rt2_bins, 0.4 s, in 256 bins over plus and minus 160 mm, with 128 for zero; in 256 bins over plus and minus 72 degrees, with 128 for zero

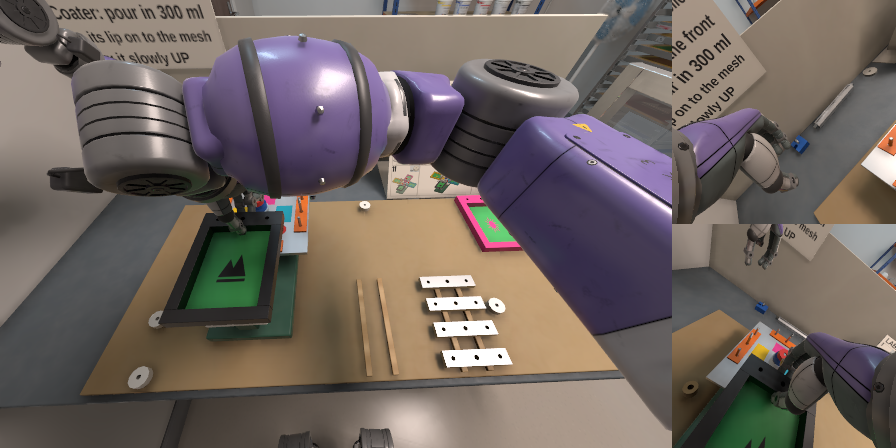R 431 140 183, -3 1 -100, 100 1 -3, 24, tips 16 28 124, 24 67 125, 7 67 125, -10 43 56. L 659 339 230, 0 0 -100, -96 26 0, 38, tips 15 -20 125, 24 -74 125, 6 -74 126, -10 -41 66. Base. Head -2 50. Camera 177 -3 462, 65 -3 -76, -4 -100 0

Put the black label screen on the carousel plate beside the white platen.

0 126 131 126 128 128 128 230 128 128 128 128 128 128 128 128 128 128 128 128 128 128 128 128 128 128 153 128 128 128 128 128 128 128 128 128 128 128 128 128 128 128 128 128
